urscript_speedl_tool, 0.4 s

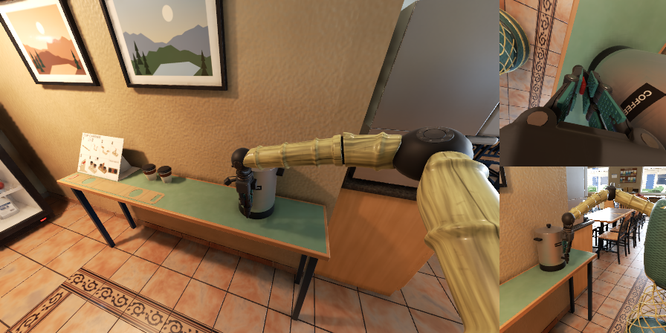R -14 512 581, 5 99 13, 25 -14 96, 12. Base. Camera 1453, 0 50 87, 100 0 0

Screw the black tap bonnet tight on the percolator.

speedl(in_tool([-0.001, 0.001, -0.001, 0.00, 0.00, 1.88]), a=5)
rq_move(227)
set_base([0.000, 0.000, 0.000])
